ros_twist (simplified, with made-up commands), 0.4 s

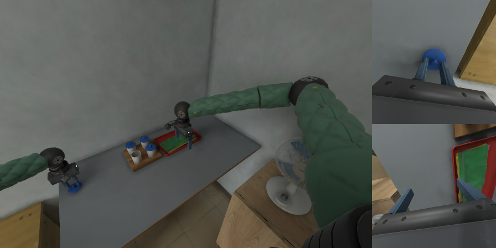R 737 -263 165, 0 0 -100, 97 23 0, 110. L 783 340 33, 0 0 -100, -23 97 0, 29. Base. Camera 147 -33 743, 75 -31 -58, -38 -92 0

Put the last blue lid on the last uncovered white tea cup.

right_twist: {linear: {x: 0.000, y: 0.000, z: 0.000}, angular: {x: 0.00, y: 0.00, z: 0.00}}
right_gripper: {position: 0.110}
left_twist: {linear: {x: 0.000, y: -0.001, z: -0.020}, angular: {x: 0.00, y: 0.00, z: 0.00}}
left_gripper: {position: 0.029}
cmd_vel: {linear: {x: 0.000, y: 0.000}, angular: {z: 0.000}}
